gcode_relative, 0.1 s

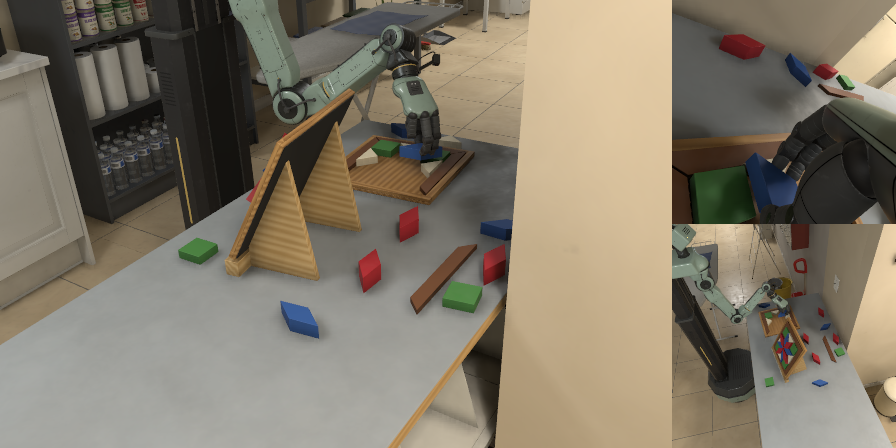R 582 28 69, 0 -1 -100, 75 -66 1, 36, tips 20 28 148, 31 84 150, 9 84 150, -13 52 67. Base. Camera 1323 -1398 755, -51 71 -49, 83 56 -5

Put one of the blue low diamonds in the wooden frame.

G91 G1 X-1.5 Y-1.5 Z-1.0 A0.0 B0.0 C0.0 S21.8
